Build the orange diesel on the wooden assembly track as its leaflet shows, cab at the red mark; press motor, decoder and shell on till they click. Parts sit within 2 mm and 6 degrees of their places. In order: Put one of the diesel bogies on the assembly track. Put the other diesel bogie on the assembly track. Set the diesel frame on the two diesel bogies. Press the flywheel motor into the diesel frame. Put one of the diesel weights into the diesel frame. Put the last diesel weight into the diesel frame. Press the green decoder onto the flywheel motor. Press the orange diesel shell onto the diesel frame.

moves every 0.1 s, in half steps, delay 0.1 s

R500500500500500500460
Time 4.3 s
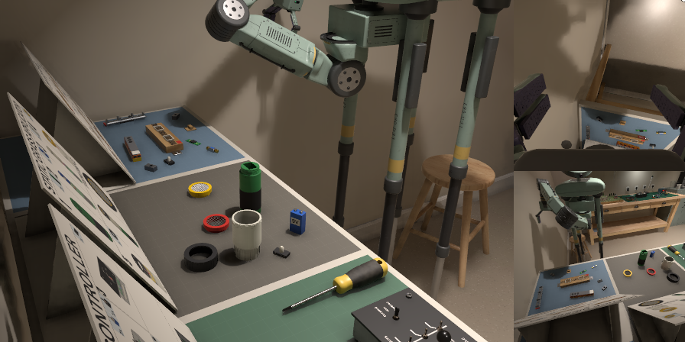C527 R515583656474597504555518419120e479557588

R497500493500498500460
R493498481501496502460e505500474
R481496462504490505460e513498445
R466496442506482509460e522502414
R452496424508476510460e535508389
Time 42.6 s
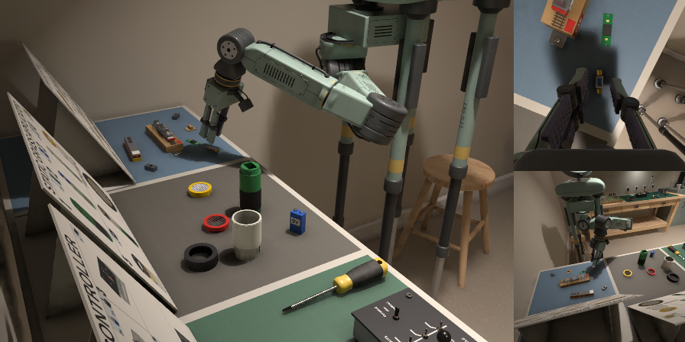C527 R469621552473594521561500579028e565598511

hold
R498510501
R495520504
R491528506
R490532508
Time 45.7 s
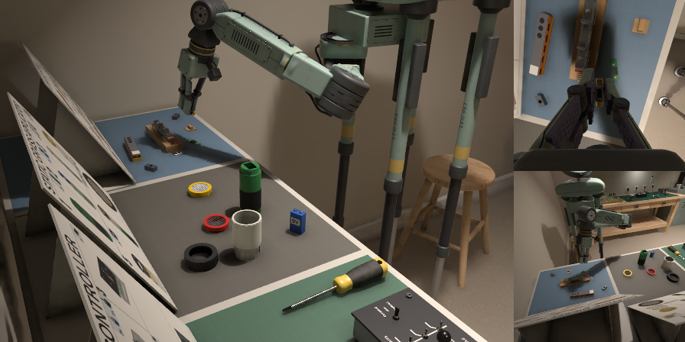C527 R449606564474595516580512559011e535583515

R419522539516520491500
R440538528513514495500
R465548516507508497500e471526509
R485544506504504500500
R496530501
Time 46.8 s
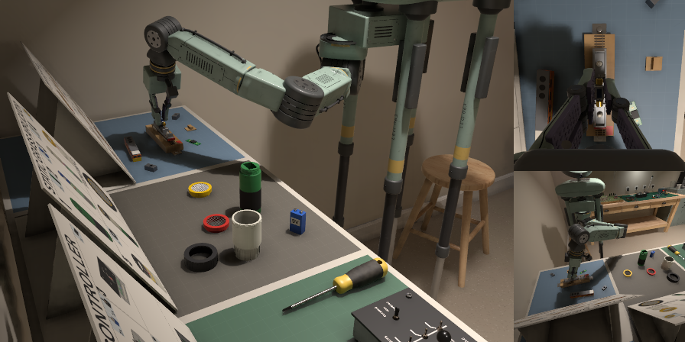C527 R433617572484594530588500547011e520591519

R502504499
R500508500
R500510500
R500514500
R500516500
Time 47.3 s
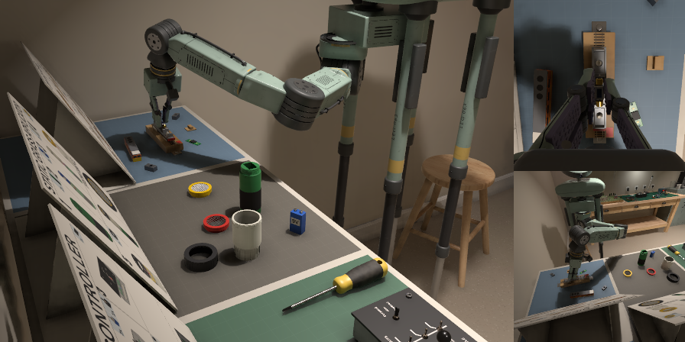C527 R433620572484594530588500547011e521592519

R500516500
R500514500
R500510500
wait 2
R500504500
R500500500
R500498500
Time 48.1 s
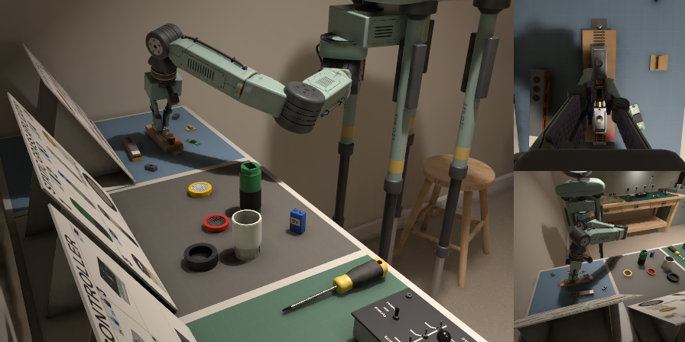C527 R433622572483594530588500547011e521594519

R500494500
hold
hold
hold
R500502500
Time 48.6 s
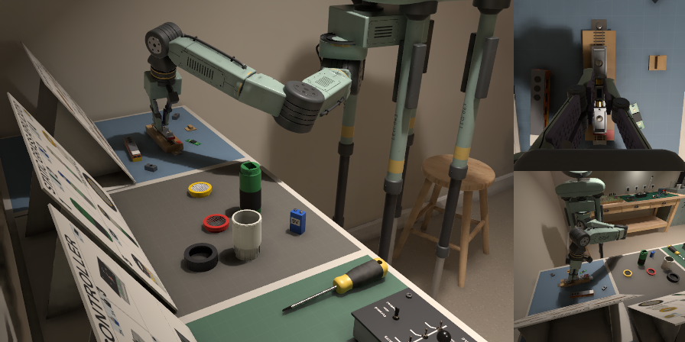C527 R433621572484594530588500547011e521593519

R500504500
R500504500
R500502500500500500515
R500500500500500500512
hold
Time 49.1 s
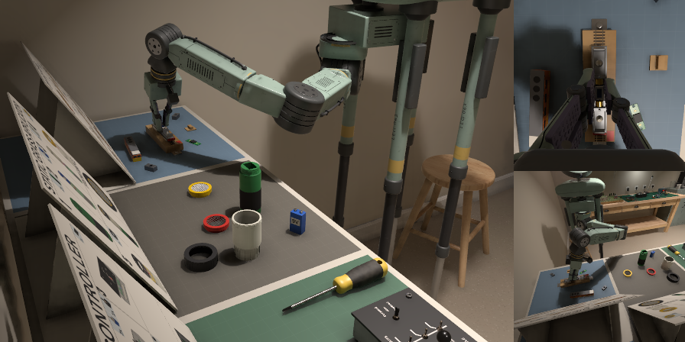C527 R433622572484594530588500547016e521594519

hold
R500498500500500500508
R500490500
R500478500e501478502
R501462504497502503500e501470502
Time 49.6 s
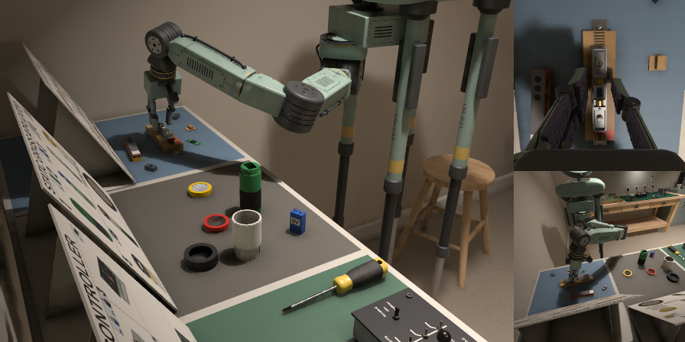C527 R433619572484594530588500547031e521592519

R504452509494502507500
R504456520490504513500
R505468528486508519500
R506476536481510523500
R507484540477512524500
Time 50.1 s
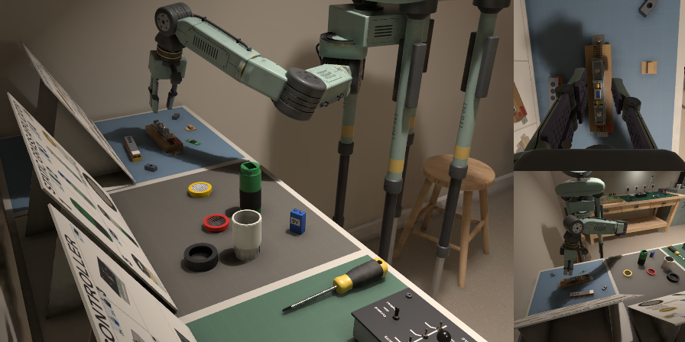C527 R434609578472594521589517542031e521585520

R506492543475512525500e505474502
R508496542475512525500e504470505
R508498542475514525500e502472506
R507498545477514522500
R508502546475518519500
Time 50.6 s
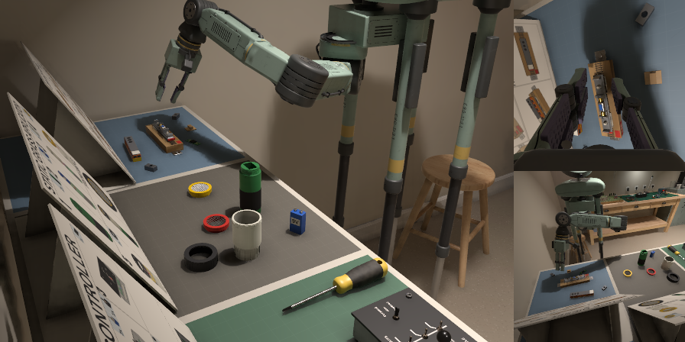C527 R436608590453588503586545523031e521577521

R508504546477522512500
R508506542480526504500
R508508536487528494500
R505510528494528490500
R501512523500526483500
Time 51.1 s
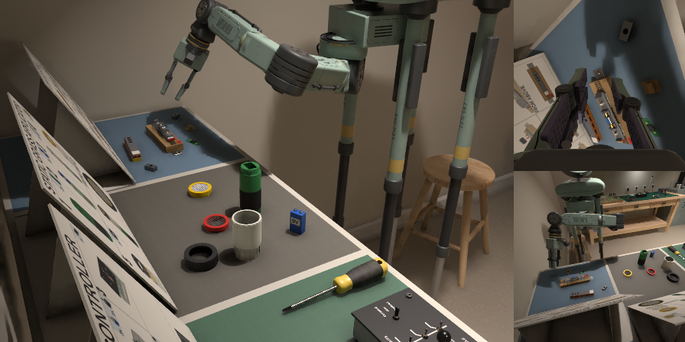C527 R438610600452588502587548495031e515574525

R499514520504522479500e478512509
R499516520508520477500e477512512
R497516519511516474500
R496516517513514473500
R493516516515512473500
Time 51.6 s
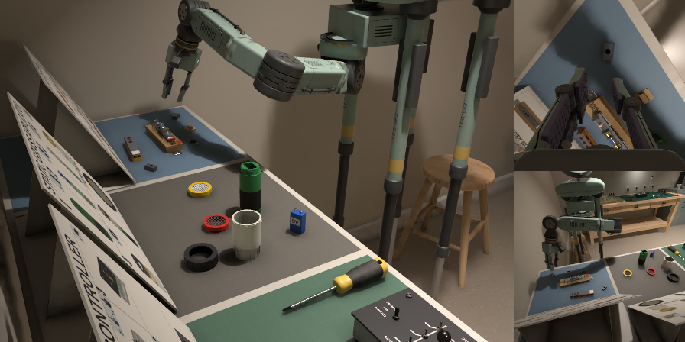C527 R437614606474595516594529481031e508579528

R493518516517508472500
R493518516516508470500
R493518516514506471500
R495518515516506474500e471522520
R496518512513504480500
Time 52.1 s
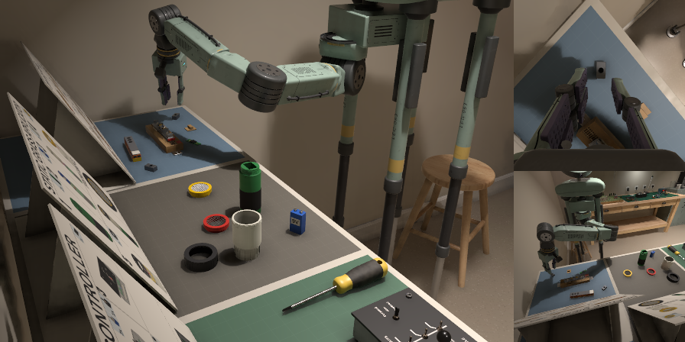C527 R435618610501595531597507477031e499587533

R497516510509504486500
R499514507505502491500
R500508504
hold
R500500500500500500500
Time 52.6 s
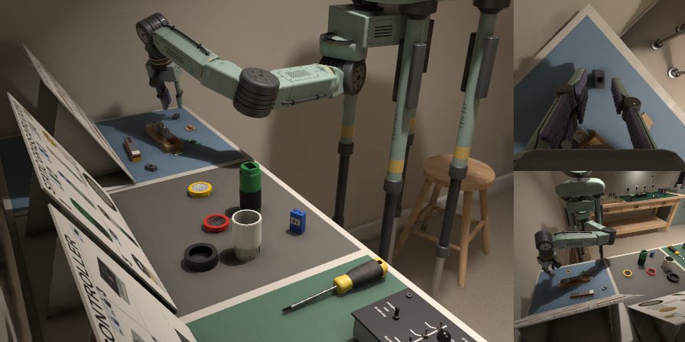C527 R435621611509593535597500476031e497590535

hold
hold
R501510504
R503520507
R503530512
R503534512
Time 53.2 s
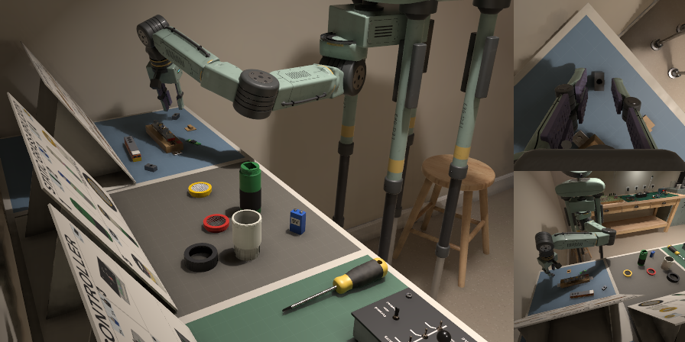C527 R435624612509593535597500476031e497592535

R503528512
R503520507e500502500
hold
R500502500
hold
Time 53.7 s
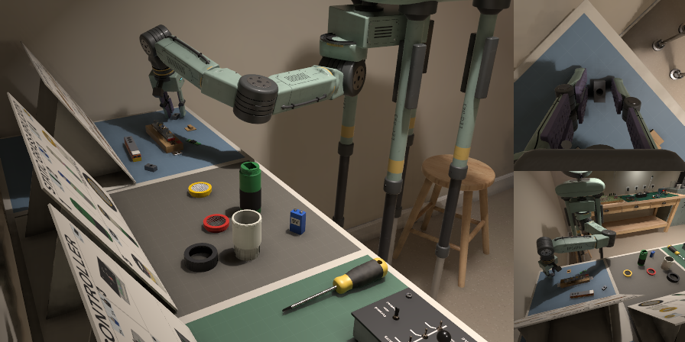C527 R436630615509593535597500475031e497594535

R500500500500500500469
hold
hold
hold
hold
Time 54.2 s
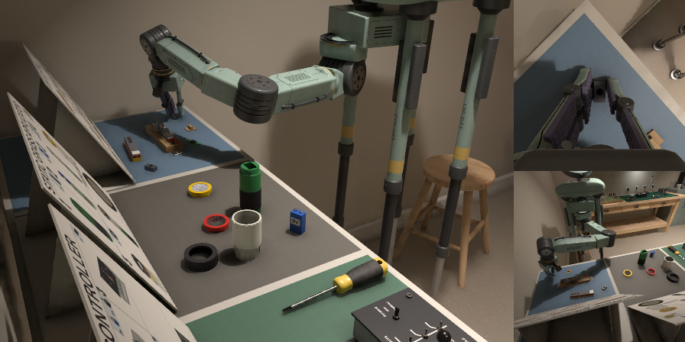C527 R436630615509593535597500476015e497594535

hold
hold
hold
hold
hold
R499490496
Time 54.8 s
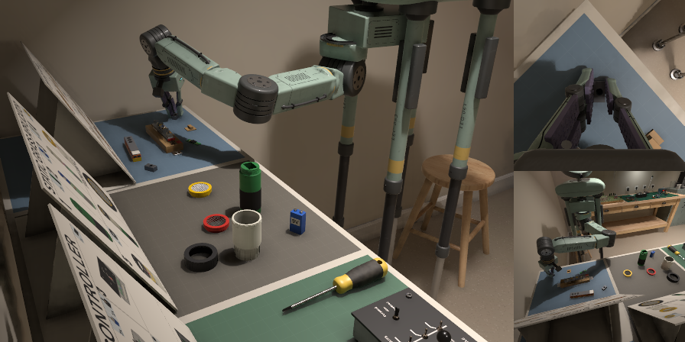C527 R436630615509593535597500476014e497594535

R499480492
R499476492499500503500
R497480493498498505500
R498484494494494511500
R500488496491492516500
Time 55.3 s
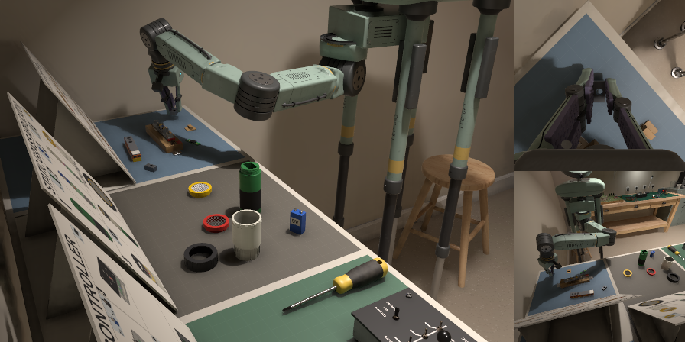C527 R435625613504594533597504477014e498591534

R504490499487490522500
R504492499487488527500e524472484
R504492499486488529500e527468483
R503494497488488529500e526470485
R504494499488488529500
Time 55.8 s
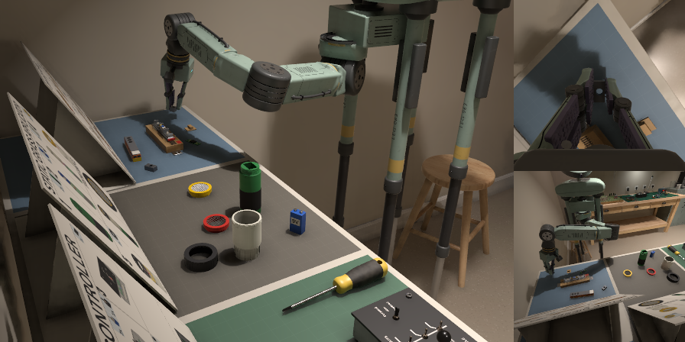C527 R436622612478595521596525486014e504583530

R504494499490486528500
R503494497490484530500
R500494496491484527500
R500492496493482526500
R501490491499480524500
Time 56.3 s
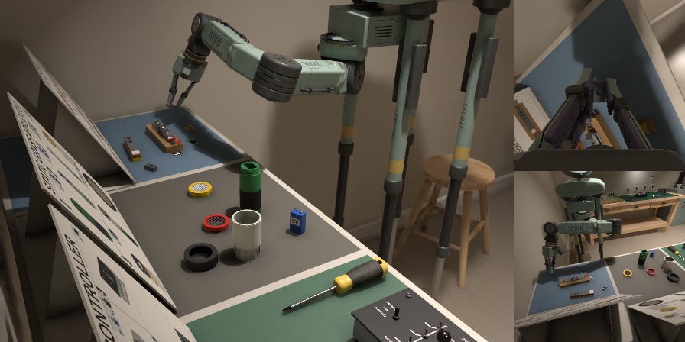C527 R437621611451587507587549497014e509578528

R497488486507476517500
R493488481513472510500e514496492
R490488476519472499500
R488488470524476490500
R486488460526480483500
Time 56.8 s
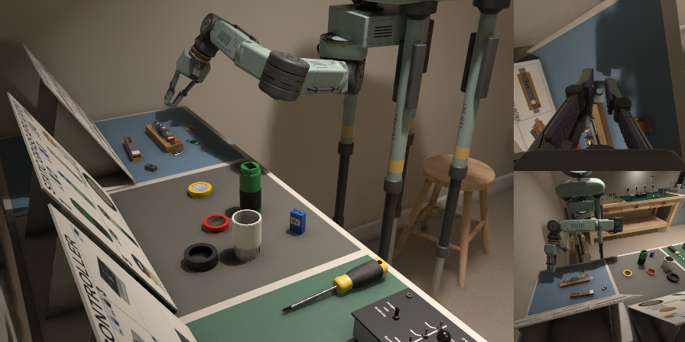C527 R435617606446584505582552524014e513579525

R486488454526482479500
R486488448525486475500
R484488444523490471500
R484490444523492471500e506516493
R485492441523494471500
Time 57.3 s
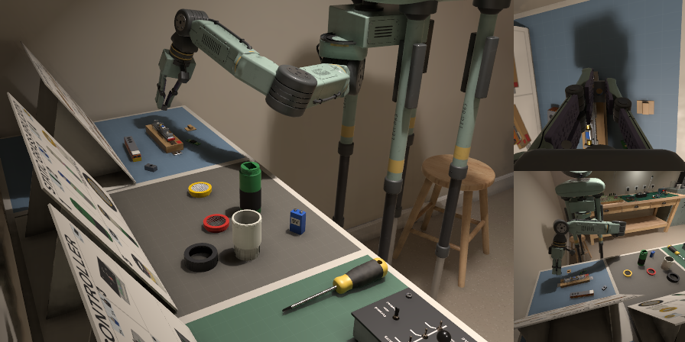C527 R431614591465592520587523543014e517586522

R487494445519494473500
R488498453516496476500
R492504469509498484500
R495510483504498490500
R497516493
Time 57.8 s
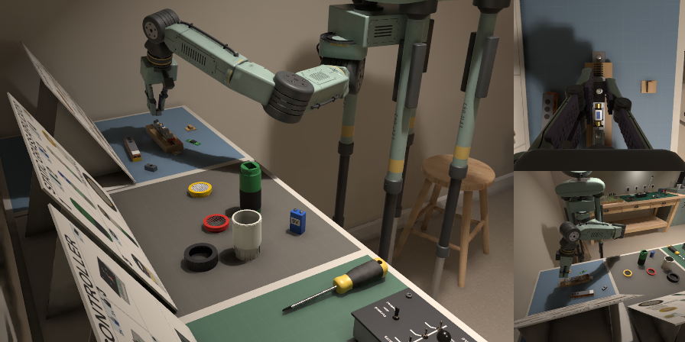C527 R428614581482593532588501548014e515589522

R499520496
R500514500
R500504500
hold
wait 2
R500502500502500499500
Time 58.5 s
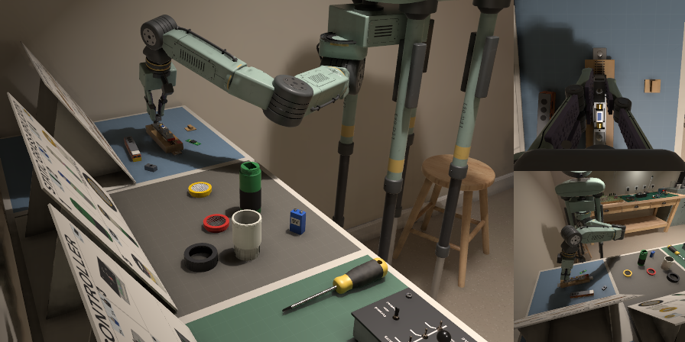C527 R428617580482593532588500548014e515591522

R501502497
R501502497503502501500
R500504500e504496499
R500508500e502496499
R500510500
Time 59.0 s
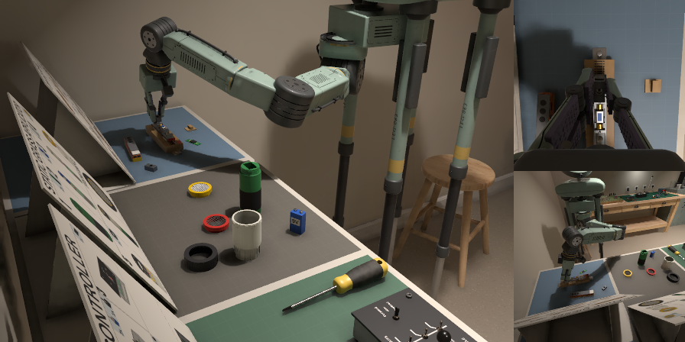C527 R428618580482593533588500547014e516591522

R500514500
R500514500
R500512500
hold
hold
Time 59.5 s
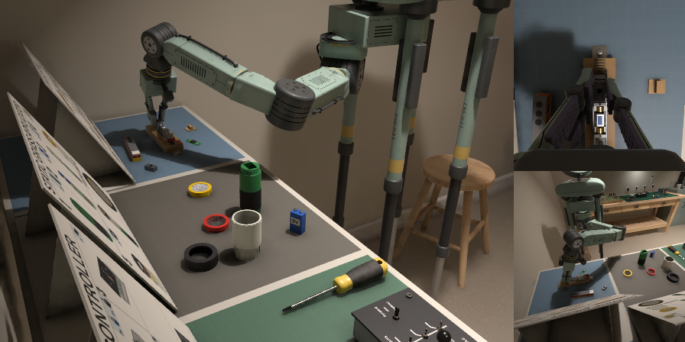C527 R428621580482593533588500547014e516593521

R500502500500500500514
R500502500500500500510
hold
hold
R501498502500500500506
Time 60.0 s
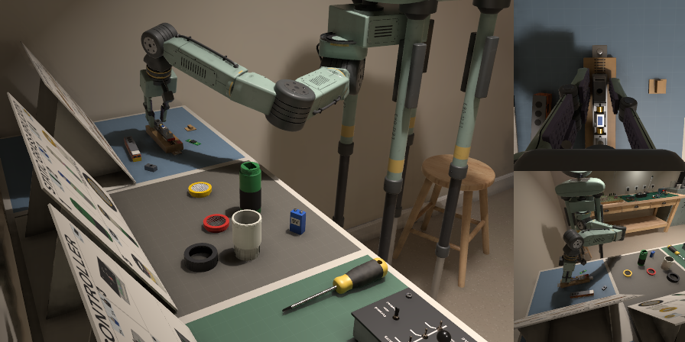C527 R428622580482593533588500547025e516593521

R500488500
R500476500
R501460497496498501500
R502450495493496505500
R504452488488492509500e511456500
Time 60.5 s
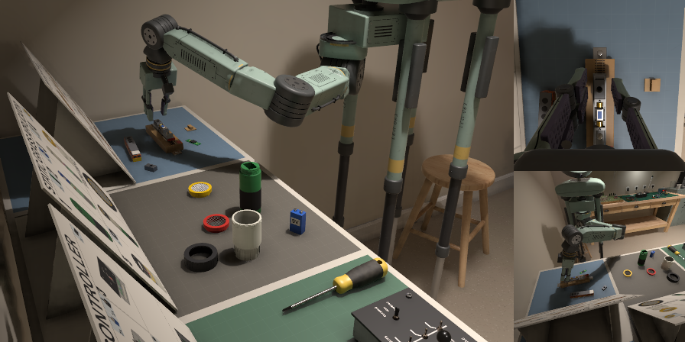C527 R429613580480593531587503548031e516589522

R504464483484490513500
R505472481479488517500
R508480477477488518500
R508486477478486520500
R507490475478486520500
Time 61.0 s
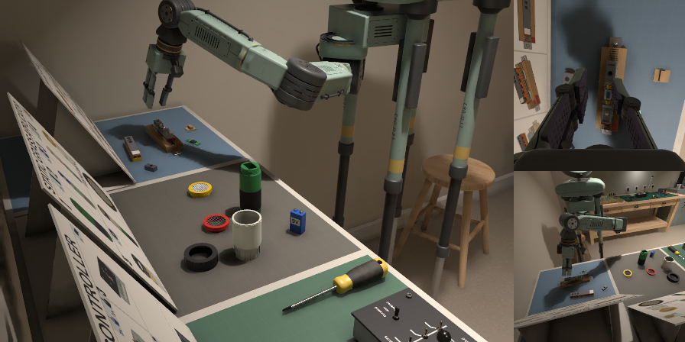C527 R430607574464593510579525555031e523579520

R507492475478486520500
R507494475480484521500e535472495
R508496471482482520500
R509496468486480519500
R510500461493476516500
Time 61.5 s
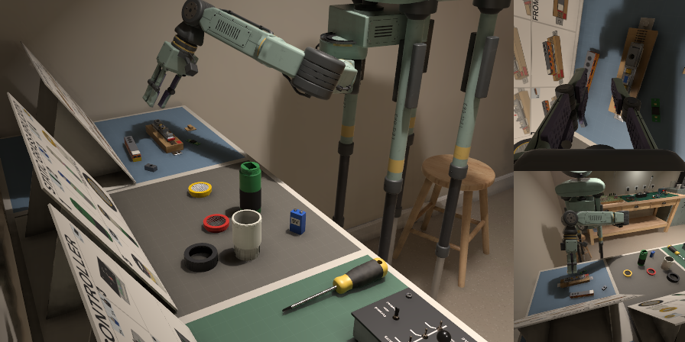C527 R432605567448584487563549560031e532573518

R510506455504474509500
R509516442517476500500
R507524431527480491500e532536483
R505530421531486486500e530542484
R503532417533490485500e525546486
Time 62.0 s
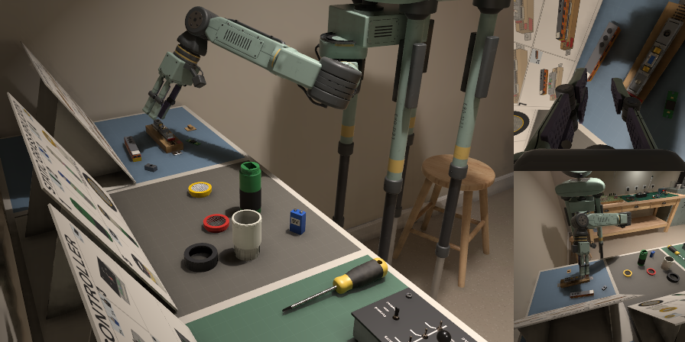C527 R435609550452587490550536579031e541581514

R502534413532492483500
R502534413532494483500
R500534420528496484500
R499532434523496487500
R499526453515498490500e492510501
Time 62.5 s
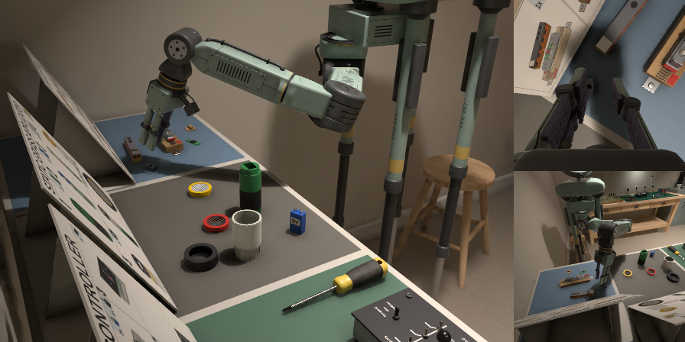C527 R435619528465593514549505587031e541592513

R498520473509498494500e492502501
R498510490503498497500e498504501
hold
hold
hold
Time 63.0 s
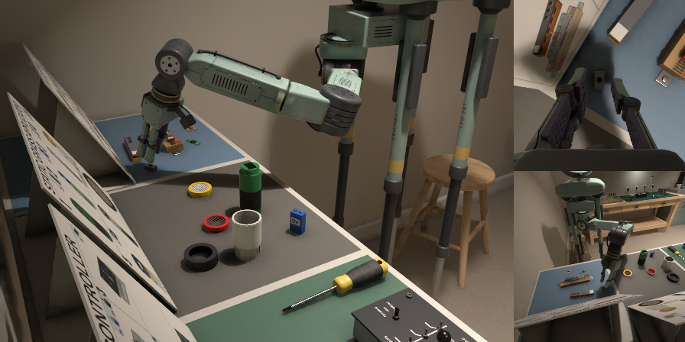C527 R435621525468593518548500588031e540593513

hold
R496508501
R491520504
R488530507
R488534507
R491528506
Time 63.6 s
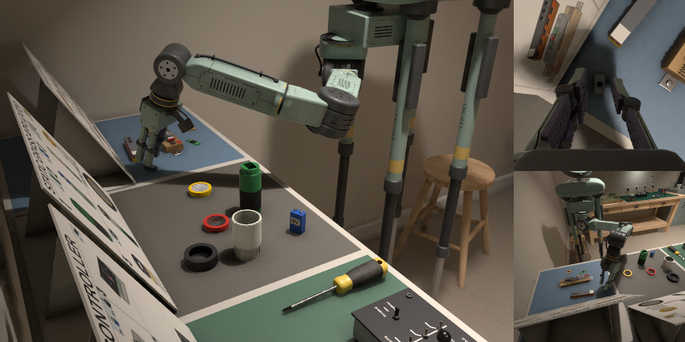C527 R433626526468593518548500588031e539596513

R494520502
hold
R500502500
R500500500500500500469
R500500500
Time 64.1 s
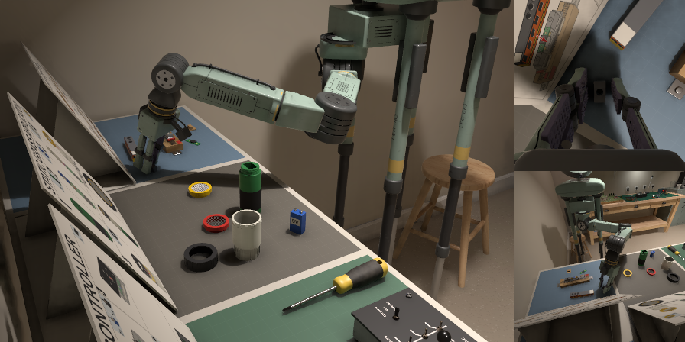C527 R432630527468593517548500588031e538597513

hold
hold
hold
hold
hold
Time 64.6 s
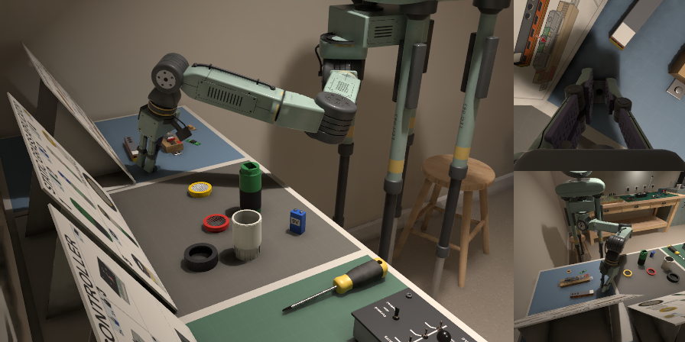C527 R432630527468593518548500588015e538598513

hold
hold
hold
R504490499
R507480497
R508474499498500501500
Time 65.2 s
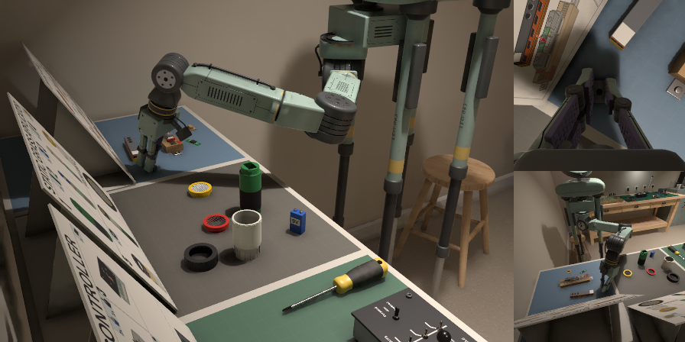C527 R432628526468593518548500588014e539597513

R507474506495502504500e510480498
R503472525490504506500
R503470544482508509500
R502466559475512512500
R502462570471514514500
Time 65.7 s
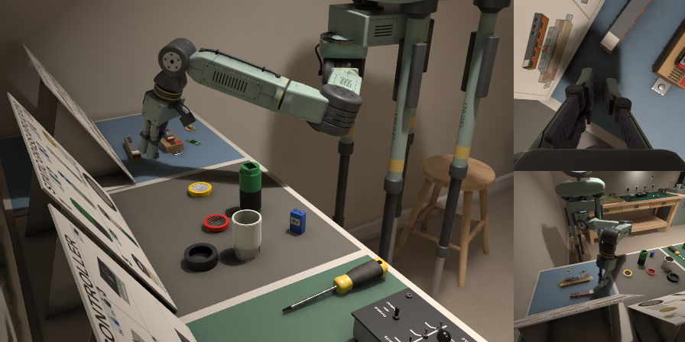C527 R434621533463593509551512585014e541591513

R499462574471514514500e498458505
R499466572471516514500e488456509
R498472570474520510500e483460511
R496476564477522507500
R497486546487524499500
